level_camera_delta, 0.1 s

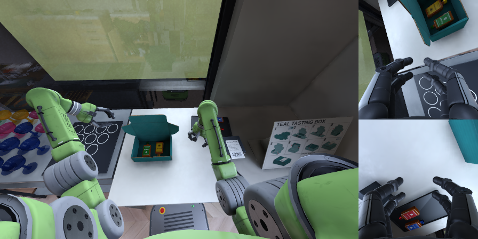R 116 620 339, -1 100 0, -84 -1 54, 61, tips 19 -38 146, 18 39 146, -18 39 146, -18 -38 146. L -385 518 405, 45 85 28, -29 43 -85, 22, tips 19 19 147, 18 -19 147, -18 -19 147, -18 19 146. Base. Head -7 52. Camera 1489, 0 79 62, 100 0 0

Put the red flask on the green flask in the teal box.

R546502545500527499499t500500500i500500500m500500500 L500501501500500500501t500499500i500500500m500501500r500500500 B500500500 E500500
